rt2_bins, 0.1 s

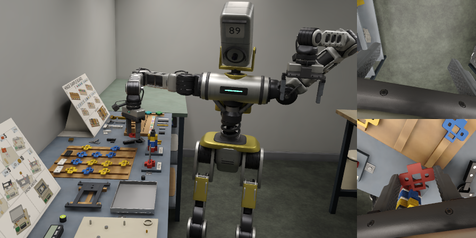R 194 -426 99, 0 0 -100, -54 -84 0, 54. L 326 238 351, 0 0 -100, 0 100 0, 110. Base. Camera 1494 40 595, -94 -19 -29, -21 98 4

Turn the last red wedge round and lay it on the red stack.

0 133 133 132 129 128 164 153 128 128 128 128 128 128 0 128 128 128
